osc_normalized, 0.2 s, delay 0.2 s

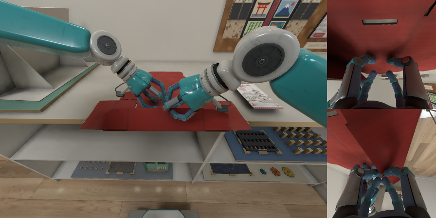R 400 -19 855, 30 59 -75, -65 70 29, 10, tips 0 -14 120, 16 0 118, 0 10 119, -10 0 118. L 467 14 825, -1 -64 -77, 72 53 -45, 36, tips 0 24 122, 25 0 123, 0 -25 123, -25 0 123. Base. Head 0 42. Camera 157 0 1064, 75 0 -67, 0 -100 0

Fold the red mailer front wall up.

[0.000, 0.000, 0.000, 0.000, 0.000, 0.000, 0.87, 0.000, 0.013, -0.006, -0.019, 0.000, -0.007, 0.000, -0.018, -0.012, 0.024, 0.000, -0.007, 0.000, 0.000, 0.000, 0.000, 0.000, 0.000, 0.12, 0.000, 0.000, 0.000, 0.008, 0.000, 0.001, 0.000, 0.000, 0.000, 0.000, 0.000, 0.000, 0.000, 0.000, 0.000, 0.000, 0.000]
